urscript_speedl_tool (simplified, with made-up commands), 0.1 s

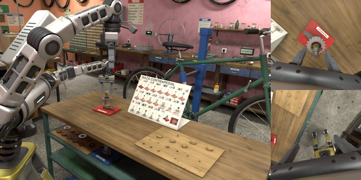R -88 164 871, 0 100 0, 4 0 -100, 110. L -196 507 1529, 0 100 0, -99 0 10, 58. Base. Camera 661, 1 31 95, 100 -3 0

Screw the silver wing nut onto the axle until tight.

right: speedl(in_tool([0.000, 0.000, 0.000, 0.00, 0.00, 0.00]), a=5)
right: rq_move(0)
left: speedl(in_tool([0.000, 0.000, 0.000, -0.01, 0.00, -1.94]), a=5)
left: rq_move(121)
set_base([0.000, 0.000, 0.00])
